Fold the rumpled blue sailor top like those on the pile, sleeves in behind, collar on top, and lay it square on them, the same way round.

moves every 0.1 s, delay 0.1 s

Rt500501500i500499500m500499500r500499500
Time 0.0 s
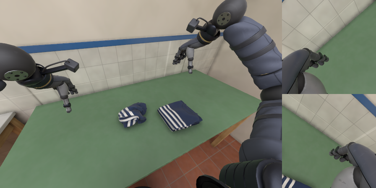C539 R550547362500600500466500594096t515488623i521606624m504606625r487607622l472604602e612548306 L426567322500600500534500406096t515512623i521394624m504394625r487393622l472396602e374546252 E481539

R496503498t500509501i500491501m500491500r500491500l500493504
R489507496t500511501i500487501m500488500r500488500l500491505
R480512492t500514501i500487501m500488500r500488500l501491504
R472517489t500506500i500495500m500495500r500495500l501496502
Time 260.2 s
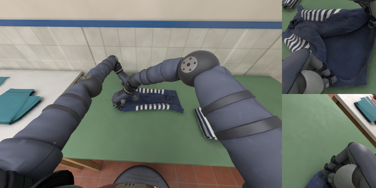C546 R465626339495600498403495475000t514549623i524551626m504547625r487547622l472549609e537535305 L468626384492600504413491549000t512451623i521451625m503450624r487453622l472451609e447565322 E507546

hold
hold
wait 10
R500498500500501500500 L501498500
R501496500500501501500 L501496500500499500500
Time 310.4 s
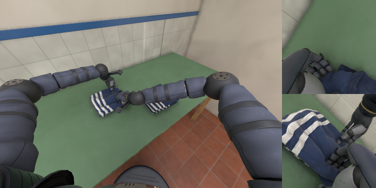C546 R468626347484597517431477568038t515520624i521573626m504573625r487574622l472576609e566553309 L444626383502598481511481402043t515482624i521424625m504424625r487424621l473422609e396559306 E507546

hold
Li500501500
Rm500501500
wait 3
Rm500499500
hold
hold
Rt500499501i500499499
hold
Rt500504501i500494500m500495500r500495500l500495500 Lt500495500i500505500m500505500r500505500l500504500
Rt500506500i500496500 L500500500499500500500
R499503501t500507499m500495500r500495500l500495500 L500501499497500500500i500505500m500505500r500505500l500504500
R498503502501500501500t500507499i500495500m500495500r500495500l500495500 L500501498496500500500t500496500i500505500m500505500r500505500l500504500
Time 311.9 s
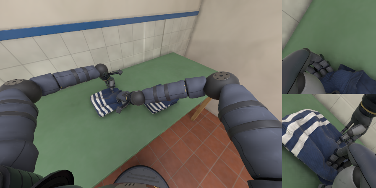C546 R468626347484597517431477568032t515523625i521570625m504570625r487571622l472572609e566553309 L444626383502598480511480403036t515479624i521428625m504428625r487427621l473424609e396559306 E507546

R498502502502500503500t500505500m500495500r500495500l500495500 L500501498496500499500t500496500i500505500m500505500r500505500l500504500
R499501501503500504500m500495500r500495500l500495500 L501501498496500499500i500505500m500505500r500505500l500505500
R499501501504500504500t500504500i500495500m500495500r500495500l501495500 L501501498496500500500t500496500i500505500m500505500r500505500l500505500
R499502500505500504500t500505500i500495500m500495500r500495500l501495500 L500501498495500500500t500496500i500505500m500505500r500505500l500505500
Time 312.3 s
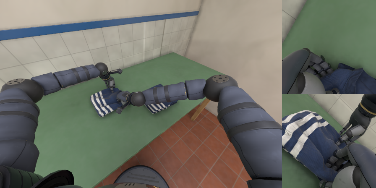C546 R467626348481596519432473568021t515529625i521565625m504565625r487565622l472566609e567556309 L444627382503597475511474404027t515475624i521434625m504433625r487433621l472429609e397559307 E507546

R499502501505500505500t500505500i500495500m500495500r500495500l500495500e511527496 L500501498494500499500t500496500i500505500m500506500r500505500l500505500
R499502501505500506500t500505500i500494500m500495500r500495500l500495500 L500501499494500499500t500496500i500505500m500506500r500505500l500505500
R496501498505499506500t500505500i500494500m500494500r500495500l500495500e514550488 L500501499494500500500t500495500i500505500m500506500r500505500l500506500
R496500498506499506500t500505500i500494500m500494500r500495500l500495500e514581474 L500500499494500500500t500495500i500505500m500506500r500505500l500506500
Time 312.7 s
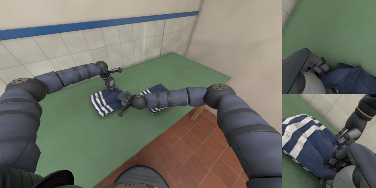C546 R466626348473592527434462565010t515534625i521559626m504559626r487558622l472559609e573572306 L444627381504594466511466407015t515471624i521441625m504441626r487440622l472436609e400560309 E507546

R497500499505499505500t500506499i500493499m500494499r500495500l500495500e504597460 L500500500494500500500t500495500i500505500m500506500r500505500l500506500
R501501501505500504500t500507499i500493499m500493499r500495500l500495500e490594449 L500500500494500499500t500495500i500506500m500506500r500505500l500506500
R501501502505501504500i500492499m500493499r500495500l500495500e475583442 L500501499493500499500t500494500i500506500m500507499r500505500l500506500
R504503503504501503500t500503499m500493499r500494500l500495500e472561448 L500501499493500499500t500493499i500506499m500507499r500505500l500506500
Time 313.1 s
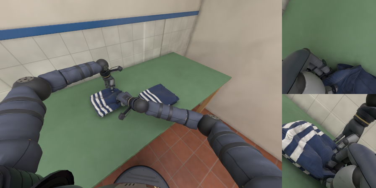C546 R464625348466588533436453561005t515535626i521555626m504555627r487552622l472553609e569610286 L444627380505590457510457410006t515467625i521446626m504446626r487445622l472444610e403560311 E507546

R504505503502501502500i500492498m500492499e483530471 L501500499494500499500t500492499i500507498m500506499r500506500l500506500
Rt500517495i499491497m501494497e495508491 L501500499496500500500t500491497i499506498m501504498r500506500
Rt502529489i498485494m501492495 L501501499t502478493i498512496m501507496
Rt503540482i497480491m501489493 L500501499t504466485i497518492m501510494
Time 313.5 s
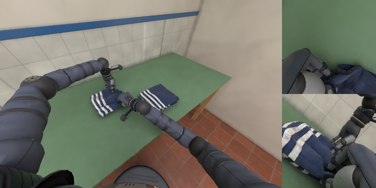C546 R465626349464586536438449560003t516535626i522553626m504552627r487548622l472549609e565618279 L444627380505587450510450414003t515467626i522448626m504449627r487452622l472450610e406560312 E507546

Lt505462483i498521491m501511494
hold
Ri497478490
Rt504538482m503487493 Lt505462482
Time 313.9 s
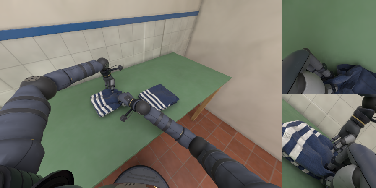C546 R465626349464586536438449560001t515537625i522553627m502553627r487548622l472549609e565618279 L444627379505587450510450414002t514466625i520449626m503449626r487452622l472451610e406560312 E507546

Lm502512494
hold
hold
hold
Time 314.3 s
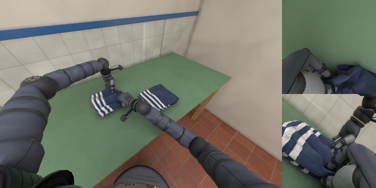C546 R465626349464586536438449560001t516538626i522554627m504554627r487548622l472549609e565618279 L444627379505587450510450414001t514466625i520449626m501450626r487452622l472451610e406560312 E507546

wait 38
R500500501 L500499500
R500498501e503495507 L500496500
R499495500499500499500e505491510 L499493500
R499491499e504490510 L499491500
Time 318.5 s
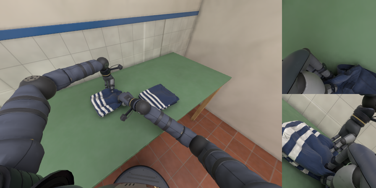C546 R465625349465587535438450561001t516538626i522554627m504554627r487548622l472549609e566616281 L444625379505587450510450414001t514466625i520449626m501450626r487452622l472451610e405559312 E507546

R499489499e504491509 L499489499
R499490499e504491509 L500489499501500500500
R500490500e504490510 L500490499
R500489500499500500500e503489510 L499491500
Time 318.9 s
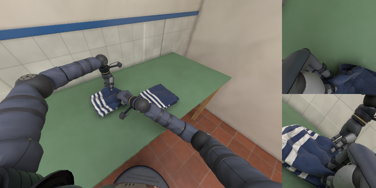C546 R465620349465587535438450561001t516538626i522554627m504554627r487548622l472549609e568612285 L444621379505587451510451413001t514466625i520449626m501450626r487452622l472451610e404557311 E507546

R499490499499500499500e503489509 L499490500
R499490499e503489509 L500489499
R500489499e503489509 L500490499
R500490499e503489509 L500491499
